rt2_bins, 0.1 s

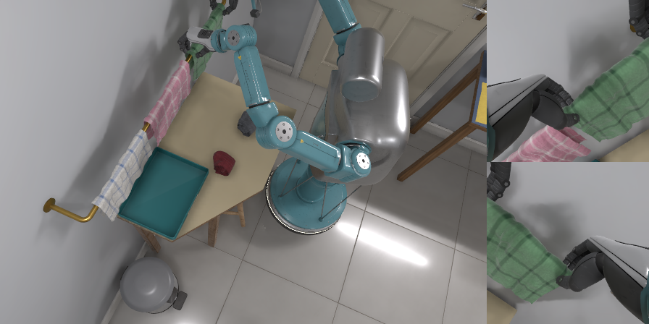R 589 -205 1270, 28 -8 -96, 93 -23 29, 20, tips 15 29 124, 21 64 125, 4 64 126. L 642 -9 1270, 28 -7 -96, -93 23 -29, 20, tips 15 -29 124, 21 -64 126, 4 -64 125. Base. Camera 464 761 2213, -3 -41 -91, -99 -14 10

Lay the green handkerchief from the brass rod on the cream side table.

0 128 128 128 128 128 128 199 128 128 128 128 128 128 128 128 128 128 128 128 128 128 128 201 128 128 128 128 128 128 128 128 128 128 128 128
